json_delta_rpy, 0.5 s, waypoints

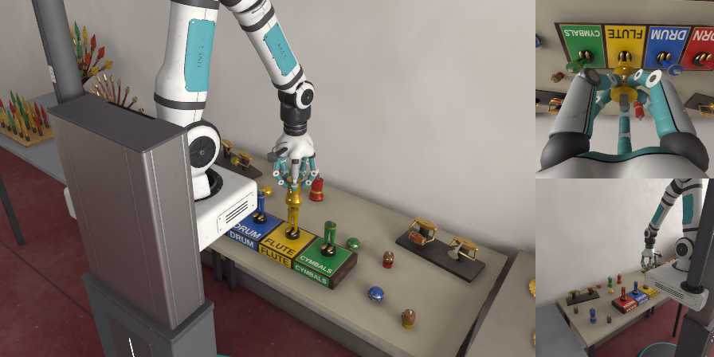R 369 -68 221, -1 -1 -100, 80 59 -1, 30, tips 0 -23 146, 21 -7 146, 14 19 146, -13 18 146, -24 -8 146. Base. Camera -527 -656 905, 68 51 -53, 60 -80 0

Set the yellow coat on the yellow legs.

{"arm": {"position": {"x": 0.4, "y": -0.2, "z": -15.3}, "rotation": {"roll": 0.1, "pitch": 0.0, "yaw": 0.3}, "grip": 0.10, "thumb": {"thumb_x": 0.0, "thumb_y": 11.9, "thumb_z": -5.9}, "index": {"index_x": -17.1, "index_y": 6.7, "index_z": -9.1}, "middle": {"middle_x": -10.0, "middle_y": -16.0, "middle_z": -9.0}, "ring": {"ring_x": 9.3, "ring_y": -14.8, "ring_z": -9.0}, "little": {"little_x": 18.8, "little_y": 6.3, "little_z": -9.1}}, "base": {"forward": -0.2, "left": 0.2, "turn_left": 0.0}}
